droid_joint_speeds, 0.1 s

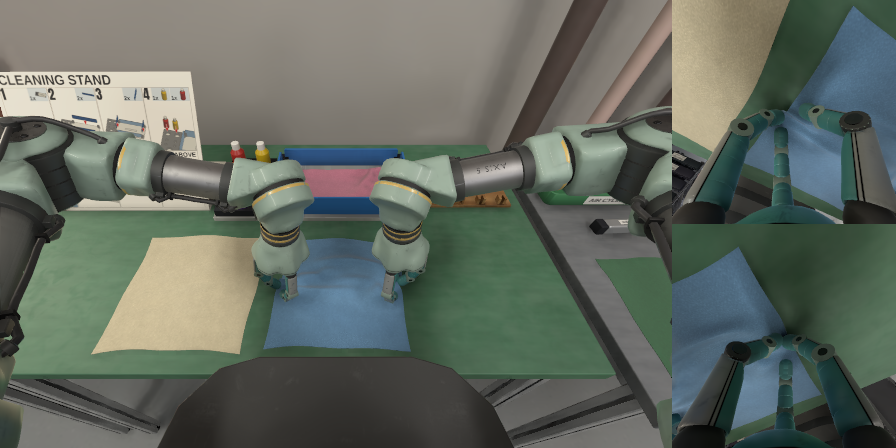R joints 93 27 -108 116 -126 97 29, 419 -121 17, 1 -12 -99, -86 -51 5, 16, tips 0 -10 148, 5 3 148, -26 18 146. L joints 90 25 -104 115 -127 101 30, 412 104 16, 0 12 -99, 88 -48 -6, 21, tips 0 28 146, 7 -4 147, -15 -13 147. Torso joints 350. Base. Head 0 48. Camera 103 0 532, 67 0 -75, 0 -100 0

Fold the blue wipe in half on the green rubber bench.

[0.00, 0.00, 0.00, 0.00, 0.00, 0.00, 0.00, 1.00, 0.000, 0.019, 0.001, 0.000, 0.000, 0.000, 0.000, 0.000, 0.000, 0.00, 0.00, 0.00, 0.00, 0.00, 0.00, 0.00, 0.90, 0.000, 0.000, 0.000, -0.014, 0.008, 0.001, 0.017, 0.008, 0.001, 0.000, 0.000, 0.000, 0.00, 0.00, 0.00]
